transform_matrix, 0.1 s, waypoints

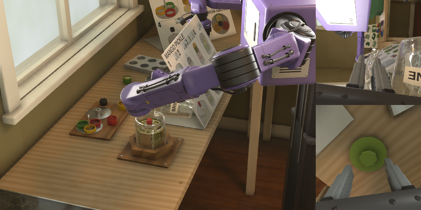R 229 -539 90, 0 0 -100, 64 -77 0, 64. L 360 116 267, -62 -78 -7, 16 -3 -99, 17. Base. Camera 466 1516 944, -2 -88 -48, -100 4 -3
right matrix: 0.771 0.637 0.002 0.229 0.637 -0.771 0.002 -0.539 0.003 0.000 -1.000 0.090; gripper: 0.064
left matrix: -0.772 0.158 -0.615 0.360 0.619 -0.030 -0.785 0.116 -0.143 -0.987 -0.075 0.267; gripper: 0.017
base: 0.000 0.000 0.000

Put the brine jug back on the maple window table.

right matrix: 0.776 0.631 0.001 0.230 0.631 -0.776 0.000 -0.538 0.001 0.001 -1.000 0.091
left matrix: -0.433 0.515 -0.740 0.322 0.760 -0.233 -0.607 0.157 -0.485 -0.825 -0.291 0.227; gripper: 0.000
